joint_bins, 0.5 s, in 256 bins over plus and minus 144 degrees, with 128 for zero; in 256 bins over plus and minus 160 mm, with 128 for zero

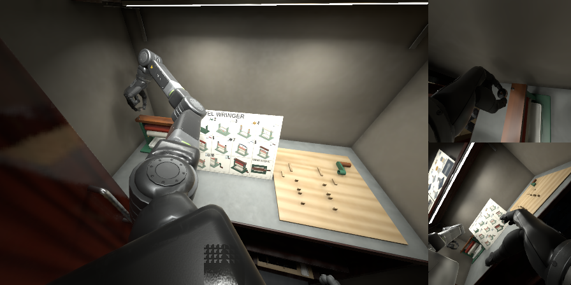R joints -31 12 -3 138 -86 58 -163, 197 -21 182, -28 96 6, 96 27 3, 96, tips 15 -12 123, 21 106 124, 4 106 125, -13 107 122, -28 104 102. L joints 71 60 66 55 -93 -102 62, -10 806 257, 0 0 -100, 100 -1 0, 12, tips 14 -28 124, 15 -65 125, 6 -45 63, -10 -43 56, -22 -42 51. Torso joints 390. Base. Head 63 41. Camera 26 79 590, 34 67 -66, 89 -45 0

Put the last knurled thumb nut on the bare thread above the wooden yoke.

128 128 128 128 128 128 128 255 128 128 128 128 128 128 128 128 128 128 128 128 128 128 128 126 131 132 122 128 128 135 0 128 128 128 128 128 128 128 128 128 128 128 128 128 128 128 128 128 128 128 128 128
